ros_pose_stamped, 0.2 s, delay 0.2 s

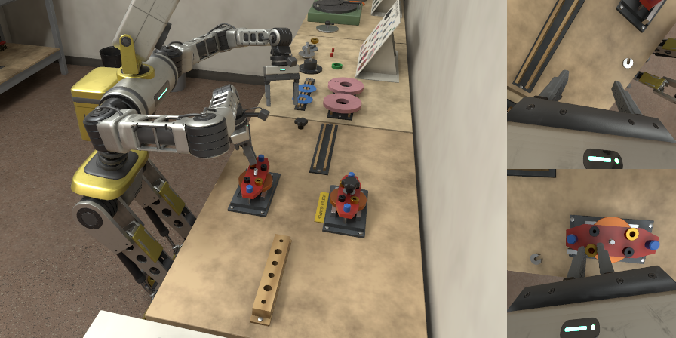R 370 -3 898, 34 9 -94, 24 -97 -1, 21. L 419 275 952, 11 -32 -94, -95 -33 0, 80. Base. Camera 582 -1145 1639, -15 82 -56, 98 18 1
right_pose: {position: {x: 0.3702, y: -0.0031, z: 0.8984}, orientation: {x: -0.977, y: -0.119, z: -0.175, w: 0.024}}
right_gripper: {position: 0.0215}
left_pose: {position: {x: 0.4189, y: 0.2746, z: 0.9519}, orientation: {x: 0.802, y: -0.571, z: 0.142, w: 0.101}}
left_gripper: {position: 0.0805}
base: {forward: 0.0000, left: 0.0000, turn_left: 0.000}

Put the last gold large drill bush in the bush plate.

right_pose: {position: {x: 0.3696, y: -0.0032, z: 0.8831}, orientation: {x: -0.977, y: -0.120, z: -0.175, w: 0.020}}
right_gripper: {position: 0.0124}
left_pose: {position: {x: 0.4191, y: 0.2745, z: 0.9519}, orientation: {x: 0.802, y: -0.571, z: 0.143, w: 0.101}}
